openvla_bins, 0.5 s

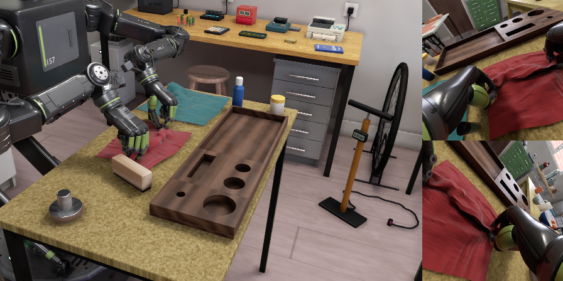R -206 40 1064, -8 93 36, 95 18 -25, 0, tips 15 37 121, 17 58 122, 7 43 71, -9 40 62, -21 39 56. L -154 -40 1217, -14 98 17, -95 -18 24, 0, tips 14 -43 119, 19 -51 120, 6 -43 68, -10 -40 60, -21 -40 55. Base. Camera 574, 5 -87 -48

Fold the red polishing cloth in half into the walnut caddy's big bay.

130 128 127 128 128 128 72 129 121 129 128 133 130 128 128 130 128 128 130 128 128 129 129 129 128 128 128 128 62 127 149 133 125 110 133 128 128 133 128 128 131 128 129 132 128 128 128
